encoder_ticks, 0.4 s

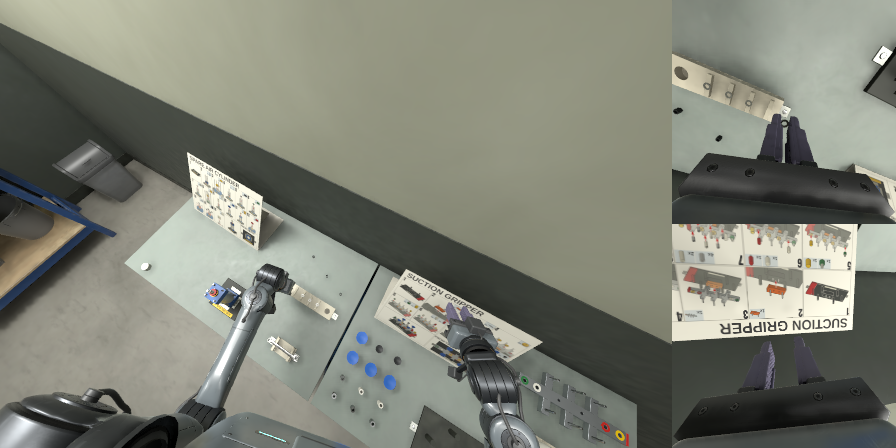R joints -38 12 11 136 -20 -51 26, 363 -300 314, 71 0 -71, 0 100 0, 30. L joints -18 0 1 99 -6 -80 3, 320 248 93, 1 -1 -100, 3 100 -1, 11. Torso joints 700. Base. Head 15 64. Camera 220 16 992, 42 11 -90, 26 -97 0
1611,2185,2178,3597,1815,1468,2348,30,1846,2050,2064,3170,1984,1136,2077,11,700,0,0,2048,2219,2776

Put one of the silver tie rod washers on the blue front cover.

1611,2184,2178,3597,1816,1468,2347,30,1779,1996,2177,3326,2097,1084,2192,8,700,0,0,2048,2220,2776
